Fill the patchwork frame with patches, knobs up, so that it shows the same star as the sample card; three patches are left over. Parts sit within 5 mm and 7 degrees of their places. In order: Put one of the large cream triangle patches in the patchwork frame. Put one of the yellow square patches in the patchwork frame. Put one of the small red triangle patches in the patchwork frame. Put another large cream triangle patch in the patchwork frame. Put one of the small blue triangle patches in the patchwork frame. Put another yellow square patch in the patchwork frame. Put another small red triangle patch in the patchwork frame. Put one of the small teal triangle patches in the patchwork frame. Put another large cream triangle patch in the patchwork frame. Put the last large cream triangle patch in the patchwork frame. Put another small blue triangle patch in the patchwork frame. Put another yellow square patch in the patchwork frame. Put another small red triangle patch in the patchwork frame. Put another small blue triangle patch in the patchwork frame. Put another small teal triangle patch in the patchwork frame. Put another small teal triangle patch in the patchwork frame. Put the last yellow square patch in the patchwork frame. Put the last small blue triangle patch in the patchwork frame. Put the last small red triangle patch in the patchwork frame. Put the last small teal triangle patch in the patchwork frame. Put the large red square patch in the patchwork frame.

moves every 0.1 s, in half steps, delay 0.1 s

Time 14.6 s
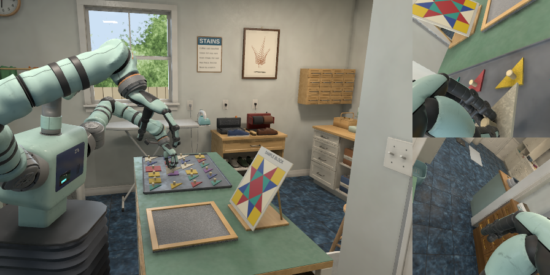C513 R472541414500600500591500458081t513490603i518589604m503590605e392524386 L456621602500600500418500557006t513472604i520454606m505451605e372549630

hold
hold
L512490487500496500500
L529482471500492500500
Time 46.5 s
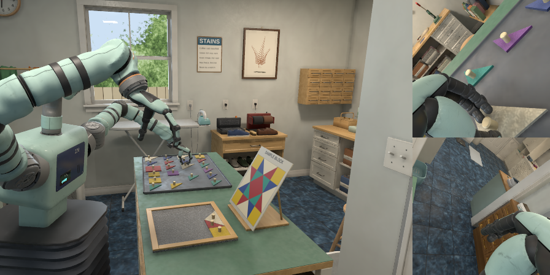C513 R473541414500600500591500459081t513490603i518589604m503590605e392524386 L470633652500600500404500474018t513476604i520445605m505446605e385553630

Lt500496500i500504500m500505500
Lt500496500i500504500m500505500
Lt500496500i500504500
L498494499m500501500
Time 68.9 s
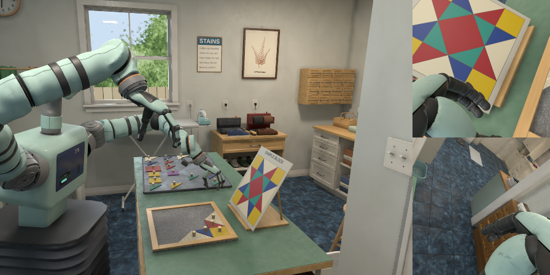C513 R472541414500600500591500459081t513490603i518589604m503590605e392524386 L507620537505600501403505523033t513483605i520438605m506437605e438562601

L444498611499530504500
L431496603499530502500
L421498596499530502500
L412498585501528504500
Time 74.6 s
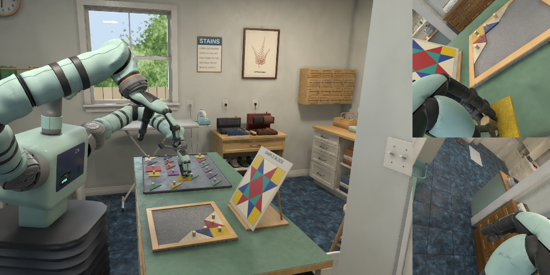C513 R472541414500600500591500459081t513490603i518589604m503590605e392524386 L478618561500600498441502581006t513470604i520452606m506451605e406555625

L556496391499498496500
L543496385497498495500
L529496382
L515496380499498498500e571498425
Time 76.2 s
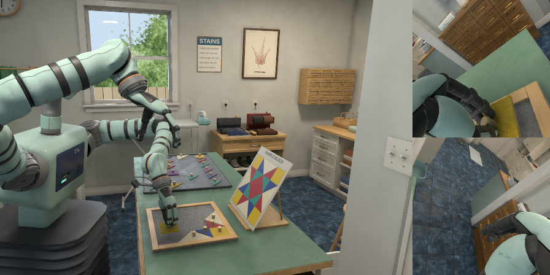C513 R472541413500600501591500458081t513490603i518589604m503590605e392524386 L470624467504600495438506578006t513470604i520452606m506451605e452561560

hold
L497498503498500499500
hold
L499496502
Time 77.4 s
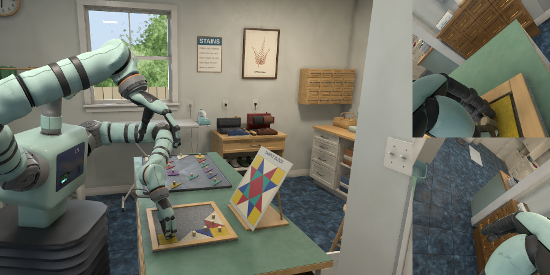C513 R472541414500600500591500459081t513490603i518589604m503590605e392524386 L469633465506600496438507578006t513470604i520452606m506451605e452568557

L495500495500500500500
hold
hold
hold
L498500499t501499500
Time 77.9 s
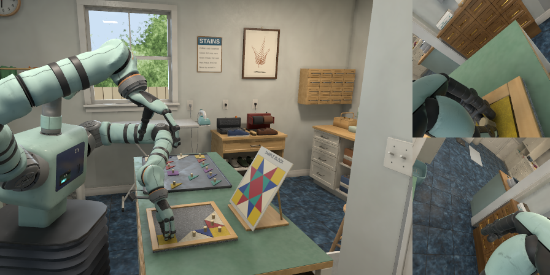C513 R472541414500600500591500459081t513490603i518589604m503590605e392524386 L469633464507600496437507578006t512471604i520453606m506451605e452569555

Lt500499500m500500501
Lt500501500i500499500m500499500
Lt500502500i500498500m500498500
L498498501t501503500i500497500m500497499
Lt501504500i500496500m500496500
L499496502t501510500i500490500m500492500
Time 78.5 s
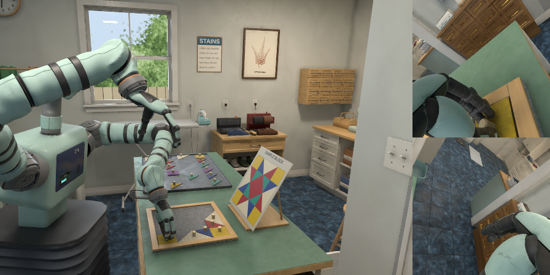C513 R472541414500600500591500458081t513490603i518589604m503590605e392524386 L469633464506600496437507578010t511472604i520451606m506449605e452569555

L497492503t502515500i500488500m500489500
L497474503t502516500
L499458504t501506500m500495500
L504458516500498500500t500499500
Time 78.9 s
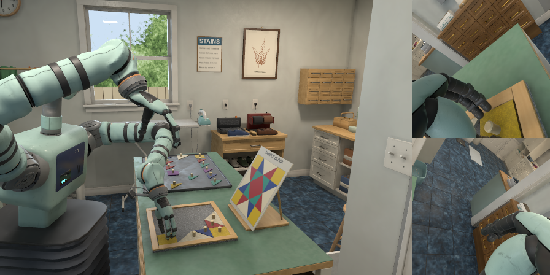C513 R472541414500600500591500458081t513490603i518589604m503590605e392524386 L469630464507600496438507578035t513486604i520439606m506439605e452567555

L509464534500496500500
L521464566500490500500e494468559
L531464596501486502500e488466580
L534476616501484502500e482478595
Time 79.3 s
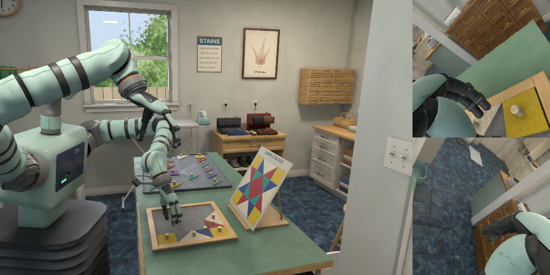C513 R472541413500600501591500459081t513490603i518589604m503590605e392524386 L472623472507600496434507575034t513484604i520438606m506438605e451561563

L534490624501482502500e475488597
L529496625501480502500e468490593
L525498625502480501500
L520500628502482501500
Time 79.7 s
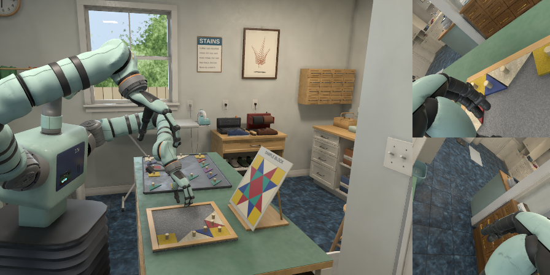C513 R473541414500600500591500459081t513490603i518589604m503590605e392524386 L480620501506600498424506564033t513484604i520438606m506438605e446557585

L516498627501482502500
L514498629501480502500
L507500629501480502500
L501498629501480502500
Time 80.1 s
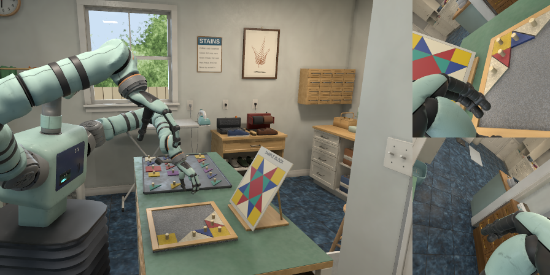C513 R472541414500600500591500459081t513490603i518589604m503590605e392523386 L484620529505600499415505553033t513484604i520438606m506438605e433556605

L495498627501478502500
L489498628501480502500
L483498626501480502500
L479496625502480501500
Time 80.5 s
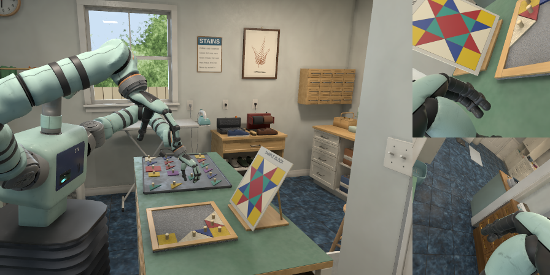C513 R472541414500600500591500459081t513490603i518589604m503590605e392523386 L483620558504600499408504539033t513484604i520438606m506438605e416554620

L475496624502480501500
L470498622501480502500
L464498621501480502500
L460496620501480502500
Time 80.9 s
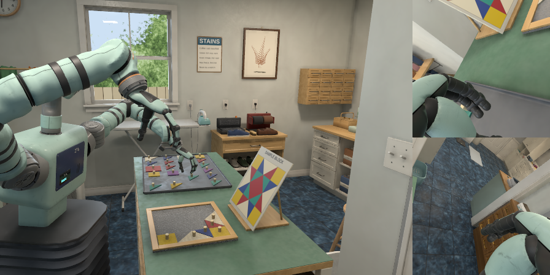C513 R472541414500600500591500459081t513490603i518589604m503590605e392523386 L477620586503600500403503524033t513484604i520438606m506438605e396552628

L455496616499480502500
L449498614499480502500e424496504
L445498613501482502500e429500501
L441496612501482502500e435500496
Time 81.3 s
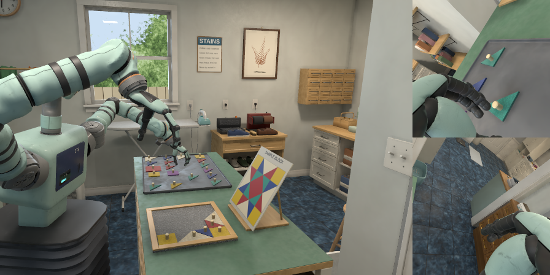C513 R472541414500600500591500458081t513490603i518589604m503590605e392524386 L467620612502600500400502509033t513484604i520438606m506438605e378549630

L438496609501482502500e440498493
L435498604499482502500
L437498597499484502500
L451500571502488501500
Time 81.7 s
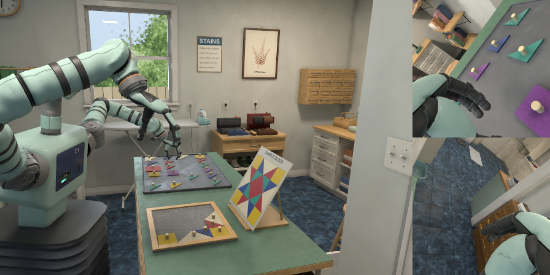C513 R472541414500600500591500459081t513490603i518589604m503590605e392524386 L453620636501600500400501496033t513484604i520438606m506438605e363549629

L469500543502492501500
L484500520
hold
L498496499
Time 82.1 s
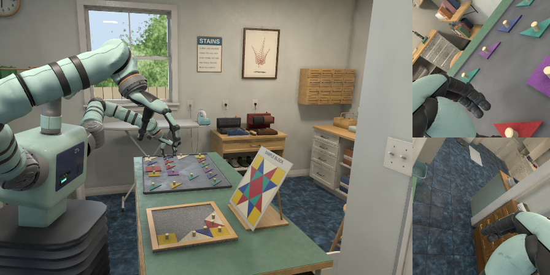C513 R472541414500600500591500458081t513490603i518589604m503590605e392524386 L447621645500600500400500491033t513484604i520438606m506438605e358550628

hold
L498500499t500497500i500504500m500503500
L498520499500498500500t500495500i500506500m500506500
L498540499i500506500
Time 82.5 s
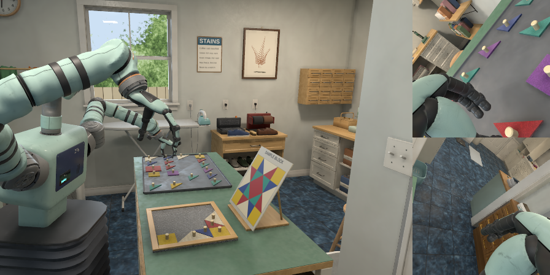C513 R472541414500600500591500459081t513490603i518589604m503590605e392524386 L447621645500600500400500491032t513483604i520439606m506438605e358550628

L498544499t500496500i500506500m500506500
L499538498t499496500i500506500m500506500
L499526498i500506500m500506500
L498516499t500496500i500506500m500506500
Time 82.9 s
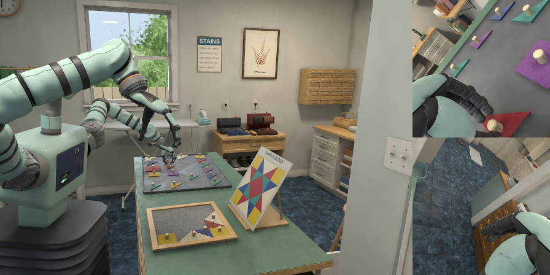C513 R473541414500600500591500459081t513490603i518589604m503590605e392524386 L447631645500600500400500490018t513477604i520447606m506447606e362550629

L496506499t500496500i500505500m500506500
Lt500496500
Lt500496500
Lt500496500
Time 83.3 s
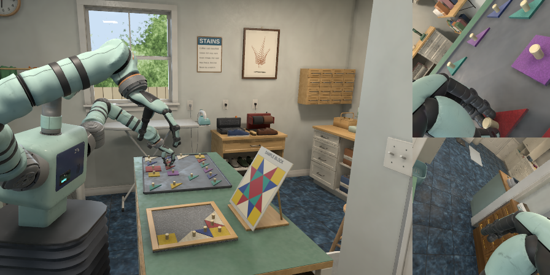C513 R472541414500600500591500459081t513490603i518589604m503590605e392524386 L447633645500600500401500490008t513473604i520452606m506453606e364551629

Lt500499500i500502499m500502499
L498494499
L498480499
L499462498e482502497
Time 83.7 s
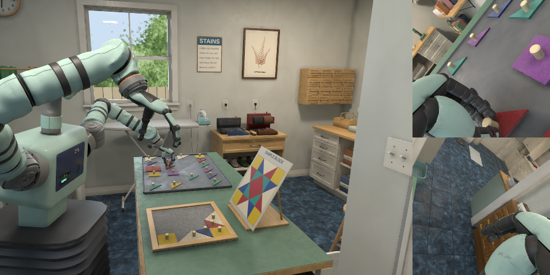C513 R473541414500600500591500458081t513490603i518589604m503590605e392524386 L447632645500600500400500490007t513473605i520454605m506454605e364551629

L499446498
L498442499
L496462499
hold
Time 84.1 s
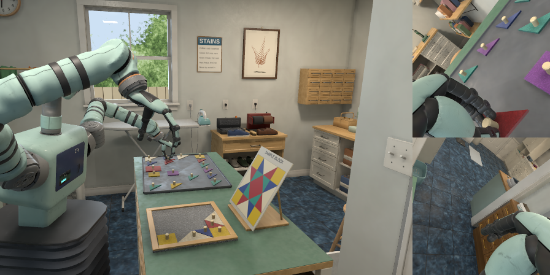C513 R472541414500600500591500458081t513490603i518589604m503590605e392524386 L447622645500600500401500490007t513473605i520454605m506454605e359550628

hold
L500496500
L501494496
L509490484
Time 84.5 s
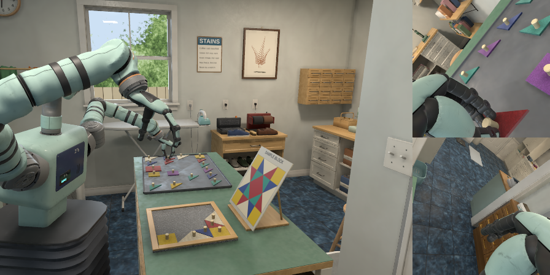C513 R473541414500600500591500459081t513490603i518589604m503590605e392524386 L447622645500600500401500490007t513473605i520454605m506454605e358550628

L521484469
L543480444
L561480417500498500500
L567488403
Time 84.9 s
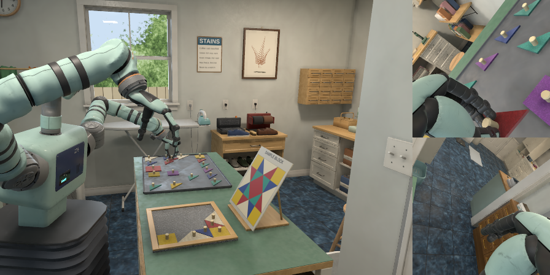C513 R472541414500600500591500458081t513490603i518589604m503590605e392524386 L455619636500600500401500490007t513473605i520454605m506454605e362548628

L567494396
L563496393501498498500
L560496392
L556496391
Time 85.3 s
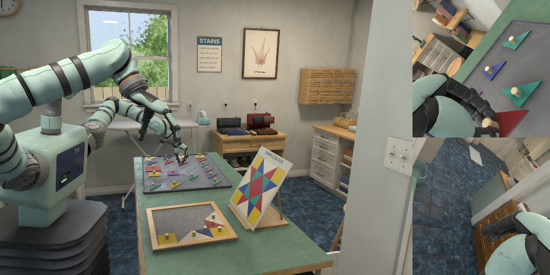C513 R473541414500600500591500458081t513490603i518589604m503590605e392524386 L470618613500600501401500488007t513473605i520454605m506454605e377548630

L552496388
L547496386501498498500e597514482
L541496385
L536496381501498498500
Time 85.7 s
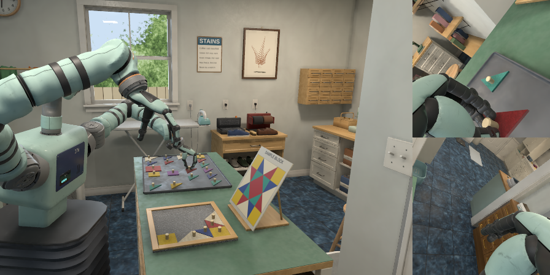C513 R473541414500600500591500458081t513490603i518589604m503590605e392524386 L482618588501600501401501487007t513473605i520454605m506454605e397552628

L532498380
L525496380
L520496379501498498500e594502433
L516496378
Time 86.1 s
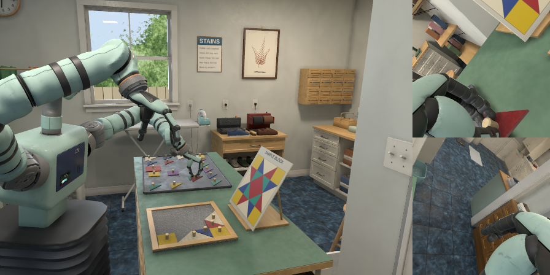C513 R473541414500600500591500458081t513490603i518589604m503590605e392524386 L488618565501600502401501487007t513473605i520454605m506454605e419555618

L509496378
L506498377499500498500
L499498377499498498500
L495496378
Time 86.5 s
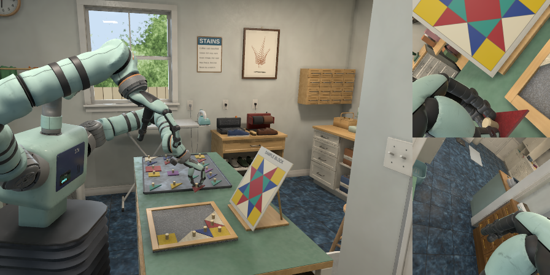C513 R472541414500600500591500458081t513490603i518589604m503590605e392524386 L491618534502600502401502485007t513473605i520454605m506454605e437555599

L489496378501500498500
L484498379e538496388
L480496378499498498500e527492381
L475496381
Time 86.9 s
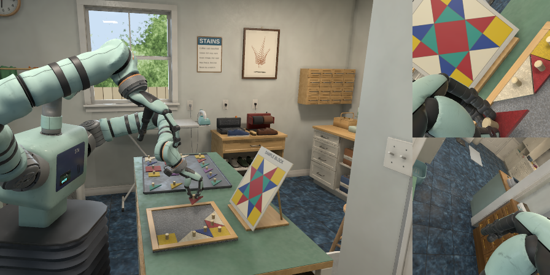C513 R472541414500600500591500458081t513490603i518589604m503590605e392524386 L489618506502600503401503484007t513473605i520454605m506454605e448554575

L471500384
L469514389500500500500
L469528402
L476528429499500498500
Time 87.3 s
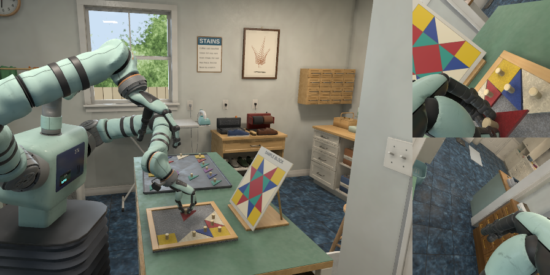C513 R472541413500600500591500458081t513490603i518589604m503590605e392524386 L483621480502600504401503483007t513473605i520454605m506454605e450555549

L484522460
L492512485
hold
hold
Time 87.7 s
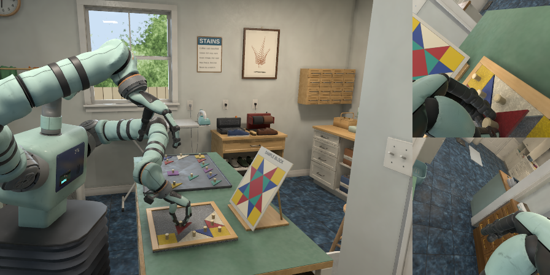C513 R472541414500600500591500458081t513490603i518589604m503590605e392524386 L480625472503600503402504483007t513473605i520454605m506454605e449559538

hold
hold
hold
hold
